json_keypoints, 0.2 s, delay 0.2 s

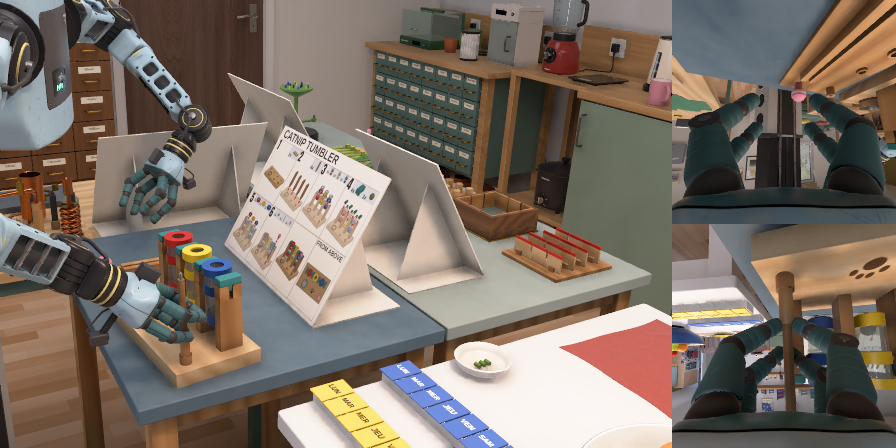R 318 -215 95, 76 26 -60, -29 95 3, 6, tips 18 -8 131, 19 14 131, -19 7 130, -19 -5 131. L 204 257 114, -53 -47 -71, 67 -74 0, 50, tips 19 33 131, 19 -33 131, -19 -33 131, -19 32 131. Base. Camera 361 -1252 661, 16 92 -36, 99 -16 4
{"right": {"points": [226.5, -245.8, 166.7, 321.4, -227.3, 94.5, 313.8, -202.8, 95.4], "thumb": [17.8, -7.7, 130.7], "index": [18.6, 14.2, 131.1], "middle": [-18.6, 7.1, 130.5], "ring": [-18.6, -4.7, 130.9]}, "left": {"points": [267.2, 313.3, 198.7, 227.4, 230.6, 113.9, 180.6, 282.8, 113.9], "thumb": [18.5, 33.4, 131.1], "index": [18.6, -32.9, 131.1], "middle": [-18.6, -32.8, 130.9], "ring": [-18.6, 32.4, 130.7]}, "base": [0.0, 0.0, 0.000]}

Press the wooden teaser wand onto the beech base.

{"right": {"points": [225.3, -245.4, 171.4, 319.5, -224.2, 99.4, 313.6, -205.1, 100.1], "thumb": [18.3, -0.7, 127.8], "index": [18.6, 1.8, 127.0], "middle": [-18.6, -0.4, 127.5], "ring": [-18.6, 3.8, 126.9]}, "left": {"points": [266.8, 313.1, 199.0, 227.2, 230.2, 114.2, 180.2, 282.6, 114.1], "thumb": [18.5, 33.4, 130.8], "index": [18.6, -33.2, 130.9], "middle": [-18.6, -33.1, 130.9], "ring": [-18.6, 33.0, 130.6]}, "base": [0.0, 0.1, 0.000]}
